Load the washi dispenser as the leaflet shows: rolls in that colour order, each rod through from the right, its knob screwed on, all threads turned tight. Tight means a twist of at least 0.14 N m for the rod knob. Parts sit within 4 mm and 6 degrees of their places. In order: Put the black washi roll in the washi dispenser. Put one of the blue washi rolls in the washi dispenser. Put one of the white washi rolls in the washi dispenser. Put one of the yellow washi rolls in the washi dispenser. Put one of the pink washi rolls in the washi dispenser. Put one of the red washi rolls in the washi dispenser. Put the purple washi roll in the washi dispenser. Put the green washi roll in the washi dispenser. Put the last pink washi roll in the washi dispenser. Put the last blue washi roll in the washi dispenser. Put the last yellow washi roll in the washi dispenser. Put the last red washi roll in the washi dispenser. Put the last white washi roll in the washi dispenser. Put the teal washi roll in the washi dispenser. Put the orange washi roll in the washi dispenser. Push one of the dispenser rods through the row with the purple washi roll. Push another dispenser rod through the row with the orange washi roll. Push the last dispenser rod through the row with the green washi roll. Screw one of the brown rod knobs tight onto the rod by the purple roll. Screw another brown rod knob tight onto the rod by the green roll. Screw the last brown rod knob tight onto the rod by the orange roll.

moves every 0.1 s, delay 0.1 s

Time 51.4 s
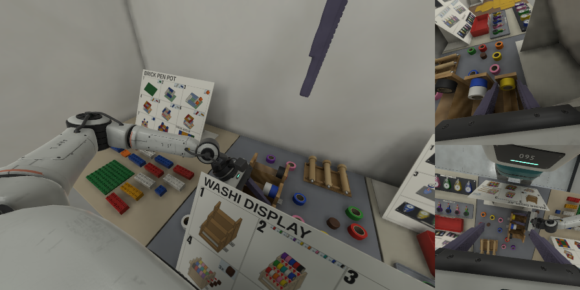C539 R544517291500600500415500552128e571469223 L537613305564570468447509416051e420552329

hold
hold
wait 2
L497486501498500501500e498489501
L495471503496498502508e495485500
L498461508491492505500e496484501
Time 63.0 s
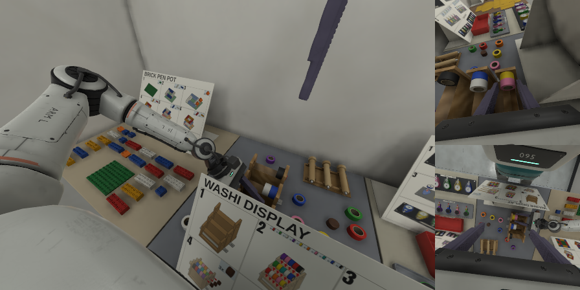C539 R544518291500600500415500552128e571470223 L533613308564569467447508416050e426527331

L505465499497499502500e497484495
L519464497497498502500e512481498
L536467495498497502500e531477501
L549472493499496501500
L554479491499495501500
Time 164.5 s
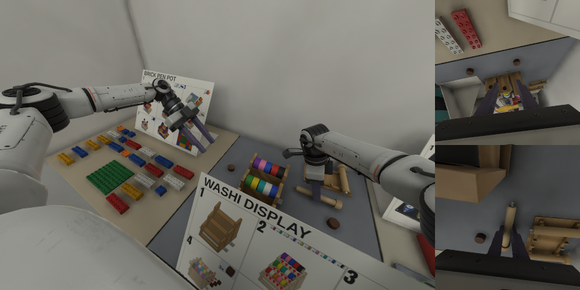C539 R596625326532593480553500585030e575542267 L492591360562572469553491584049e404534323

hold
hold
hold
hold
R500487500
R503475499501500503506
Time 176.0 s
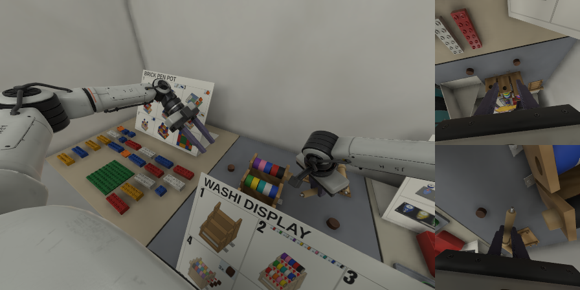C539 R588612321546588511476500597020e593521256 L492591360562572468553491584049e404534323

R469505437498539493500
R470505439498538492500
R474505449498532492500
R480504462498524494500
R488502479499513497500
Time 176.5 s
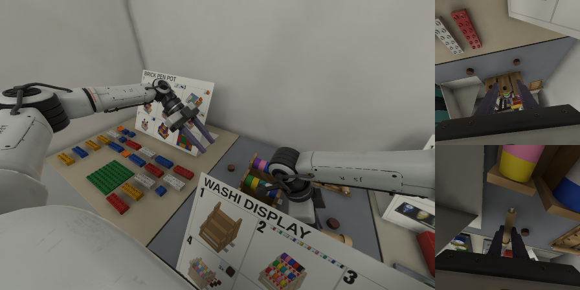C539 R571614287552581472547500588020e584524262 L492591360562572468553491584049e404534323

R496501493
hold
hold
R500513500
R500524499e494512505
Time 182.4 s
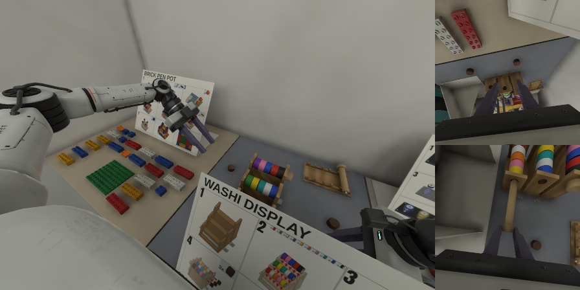C539 R571615284479595525553490584031e624528207 L492591360562572469553491584049e404534323

R477499515e492495527
R476500515
R475500515
R475500515
R476500515
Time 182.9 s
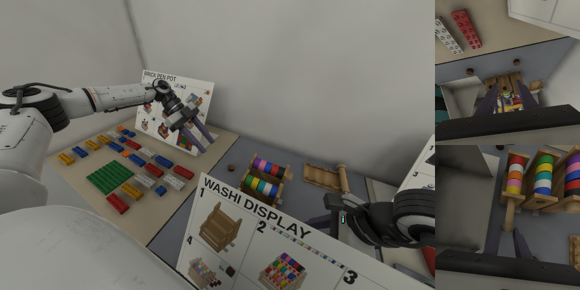C539 R558615292479594525553490584031e620527222 L492591360562572469553491584049e404534323

R477499513
R482499511
R487500508
R489500507e492497512
R490500506500500500515
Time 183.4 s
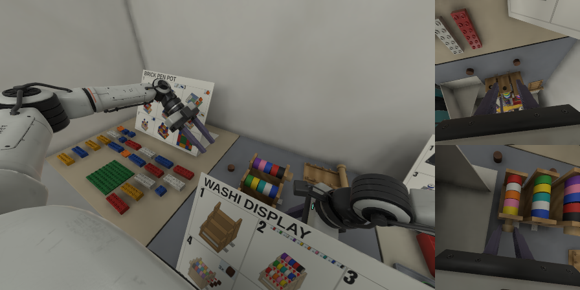C539 R548615298479594525553489584031e614527233 L492591360562572469553491584049e404534323

R493500504
hold
hold
hold
hold
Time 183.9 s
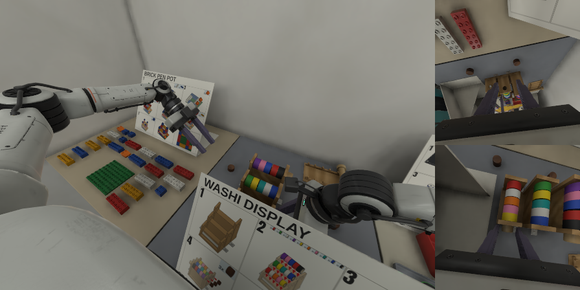C539 R545615300479594525553489584046e612526237 L492591360562572469553491584049e404534323

R506486498496501502500
R514474499493504504494
R530476510493512504500
R546485521495521502500
R555493529496527500500
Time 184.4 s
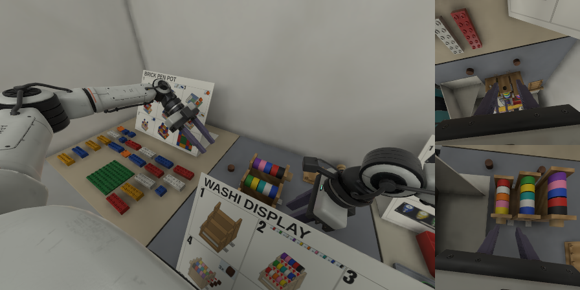C539 R554607303477595520564499577046e614524233 L492591360562572469553491584049e404534323

R559499533498530498500
R560502534499531497500e497498504
R559503534500531498500e495498508
R559504535501531498500
R560506535502530498500
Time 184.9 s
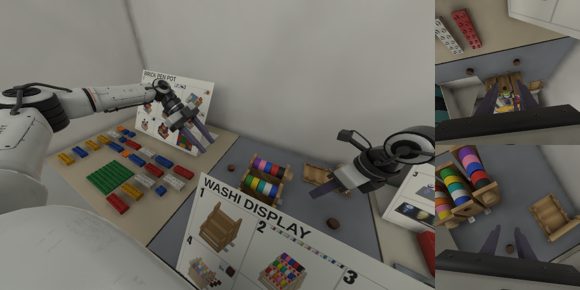C539 R586606320491596525595501531040e614524233 L492591360562572469553491584049e404534323

R560507534502530498500
R559507534503531499500
R557508533504530499500
R556508532505528498500
R548507527504524498500
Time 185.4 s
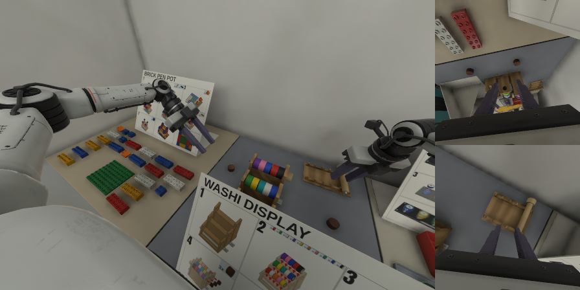C539 R619610338507595529597500474040e608530243 L492591360562572469553491584049e404534323

R536505521503519498500
R520503513502511498500
R507501506
R501500502501500499500
hold
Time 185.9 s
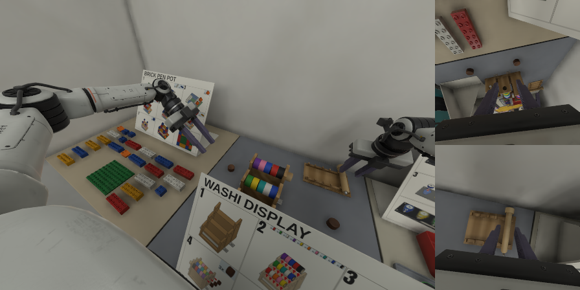C539 R632612345515594530588501453040e598538254 L492591360562572469553491584049e404534323

R501501501
R500512501501500499500
R500525501
R501527501
R500521501
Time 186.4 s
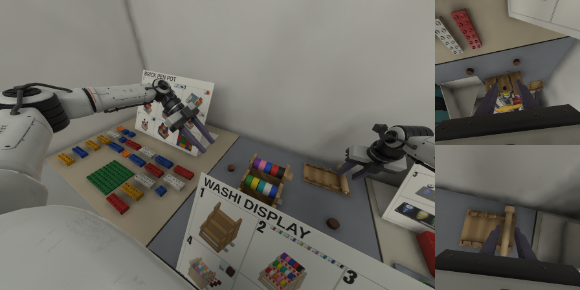C539 R632619345516594531588500453040e598541254 L492591360562572469553491584049e404534323

R500512501
hold
R500500500
R500500500500500499474
hold
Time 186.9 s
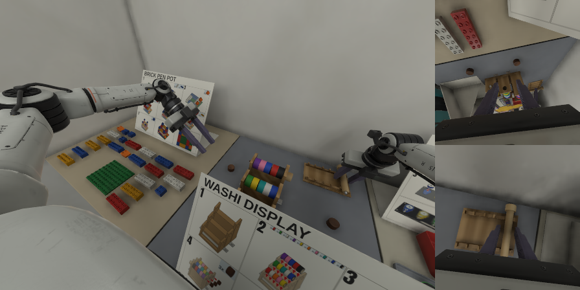C539 R632623345516594531588500453040e595545256 L492591360562572469553491584049e404534323

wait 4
R500499500500500500493
hold
hold
hold
R498486498500502501500
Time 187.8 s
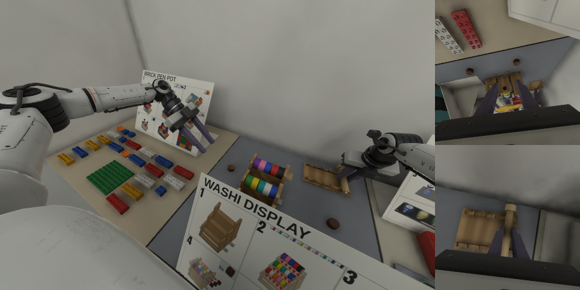C539 R632623346517594531588500453020e596545256 L492591360562572469553491584049e404534323

R494473495500505501500
R485476486499512501500
R475487476498520502500e516468484
R468493470497526503500e509469488
R462497463497532503500e504472491
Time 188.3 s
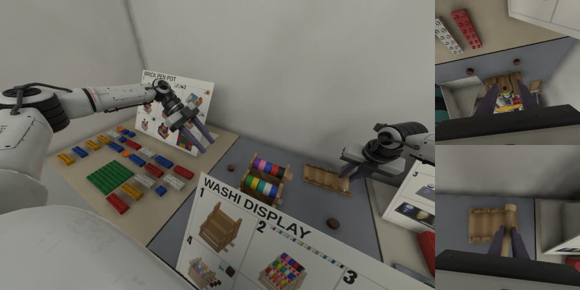C539 R624614338521594525575501434020e603533249 L492591360562572468553491584049e404534323

R457501459497536503500e498475497
R454503456497538502500
R453503456497539500500
R452503456498540499500
R452503455499540497500
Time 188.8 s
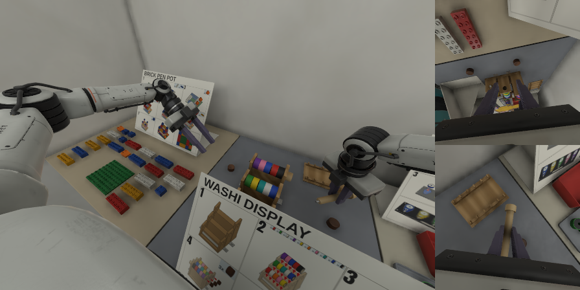C539 R600614316530595505515500401020e602519247 L492591360562572468553491584049e404534323

R452504455499539496500
R454504458499537496500e478492515
R462503466499530496500
R472503475498522497500
R484502487499512499500
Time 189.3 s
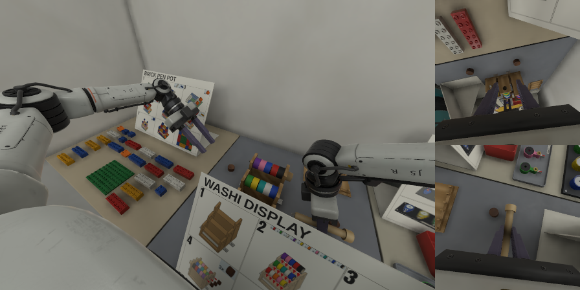C539 R577616295533593484453501412020e592513253 L493591360562572468553491584049e404534323

hold
hold
R500502501
R500512499499500500500
R501522498
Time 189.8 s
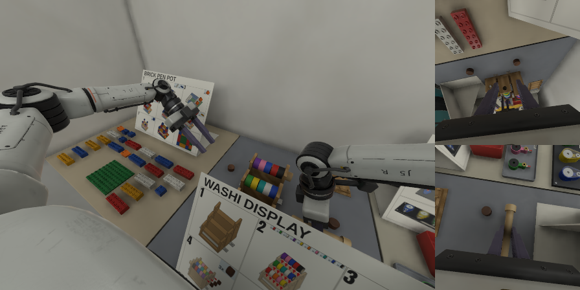C539 R574617293532593481447501415020e591514255 L492591360562572469553491584049e404534323

R501522499
R501517500500500500520
R500509500
R500503500
hold
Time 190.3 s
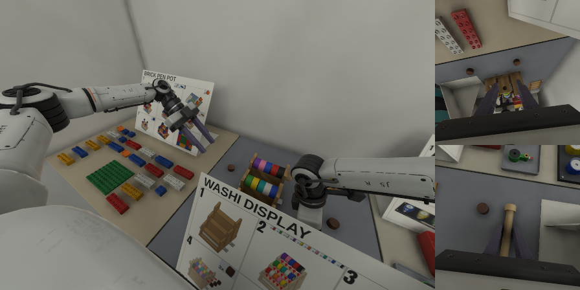C539 R575626292533592480447500415039e590520257 L492591360562572469553491584049e404534323

hold
hold
hold
hold
R500487500501500501500
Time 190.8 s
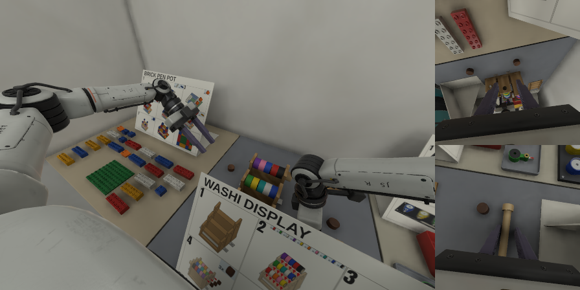C539 R575626292533592480447500415040e590520257 L492591360562572469553491584049e404534323

R503475498502500503506
R512474493507500513500
R520481488513500523500
R524489486517500528500
R523495487517500528500
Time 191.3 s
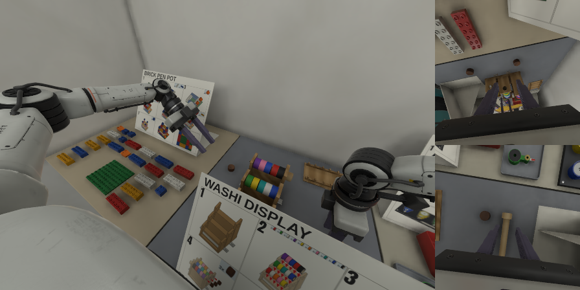C539 R581615289510599494447500415046e605513241 L492591360562572468553491584049e404534323

R520498489514500524500
R516499491511500518500
R509500495506500510500
hold
hold
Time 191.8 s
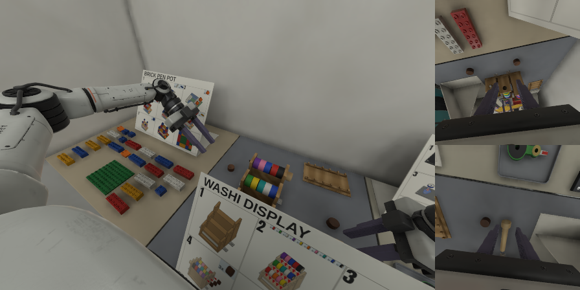C539 R589614284476596515447500415046e623523206 L492591360562572469553491584049e404534323

hold
R502513502
R503526504499499499500
R502527503
R501521501
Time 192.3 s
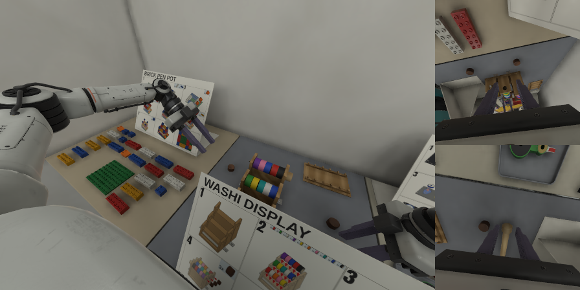C539 R589622285477596513448500414046e623526209 L492591360562572469553491584049e404534323

R500511500
hold
hold
R500500500500500500476
hold
hold
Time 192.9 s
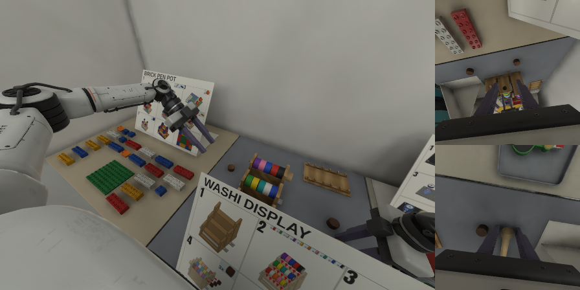C539 R589626285477596513448500414046e623528211 L492591360562572469553491584049e404534323

hold
hold
hold
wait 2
R500486500
R501472503502500500500e499485493
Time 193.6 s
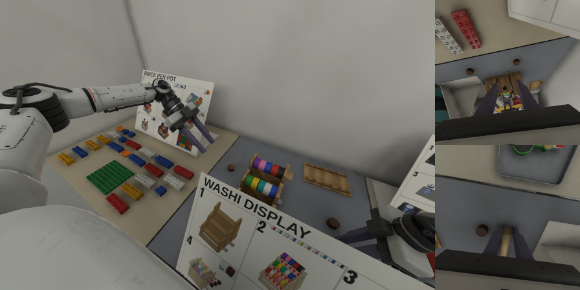C539 R589625285477596513448500414031e623528211 L492591360562572468553491584049e404534323

R503462512505501499500e499483491
R502460520508501499500e499487492
R494474523507501499500
R485491520504501499500
R488499512502500500500
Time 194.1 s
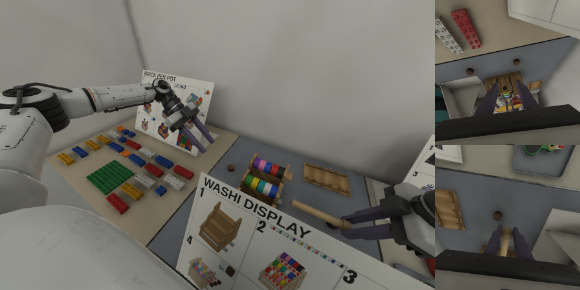C539 R588609294480595523447509416031e623521208 L492591360562572469553491584049e404534323

R495500504
hold
hold
R495500504
R489500507
